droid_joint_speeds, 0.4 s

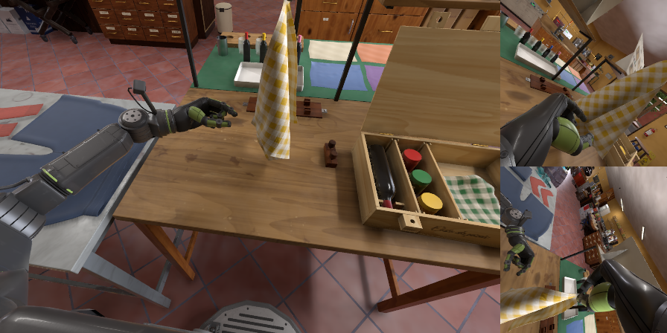R joints 116 18 -75 77 84 -71 -1, 561 19 442, 44 -7 -89, 49 85 18, 0, tips 12 40 125, 17 51 125, 6 45 63, -10 43 56, -22 41 51. L joints 44 51 -47 89 140 -38 9, 534 127 188, -19 -98 -9, -98 19 1, 13, tips 15 -27 124, 15 -67 125, 7 -43 74, -10 -40 66, -22 -39 59. Torso joints 369. Base. Head 8 50. Camera 99 12 533, 63 9 -77, 14 -99 0

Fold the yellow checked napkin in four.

[-0.12, -0.01, 0.17, -0.18, 0.26, 0.04, -0.58, 1.00, 0.000, 0.000, 0.000, 0.000, 0.000, 0.000, 0.000, 0.000, 0.000, 0.000, 0.000, 0.000, 0.000, 0.000, 0.000, 0.01, -0.08, 0.03, -0.11, 0.04, -0.16, -0.07, 0.86, 0.000, 0.000, 0.000, 0.000, 0.000, 0.000, 0.000, 0.000, 0.000, 0.000, 0.000, 0.000, 0.000, 0.000, 0.000, 0.000, 0.000, 0.000, 0.000, 0.00, 0.00]
